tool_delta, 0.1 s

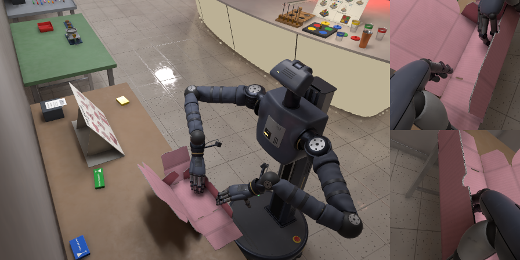R 56 1229 1081, -1 100 0, 6 1 -100, 96, tips 15 -15 122, 21 106 124, 4 109 124, -13 109 121, -28 106 101. L 192 1135 883, -11 99 1, 98 11 -18, 96, tips 15 22 118, 21 -111 122, 4 -112 123, -12 -112 119, -28 -111 97. Base. Camera 2045, 2 64 77, 100 -3 0

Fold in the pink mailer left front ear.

R500498504503501499496t500501500i500502499m500493502r500499500l500500500 L519496509502498482500t500497502i500513503m500512502r500511503l500510506 B500500500
